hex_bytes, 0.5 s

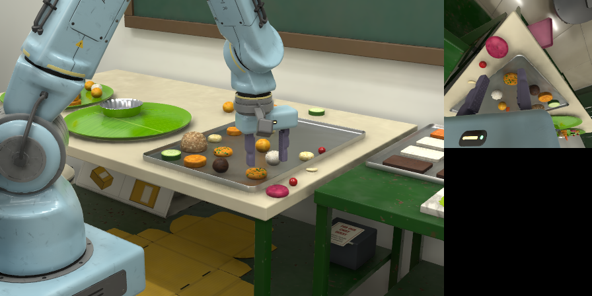R 56 372 1049, 2 100 1, -93 2 -36, 52. Camera 435, 0 32 95, 100 0 0

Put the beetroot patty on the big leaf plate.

9517978BF7D48087F9471
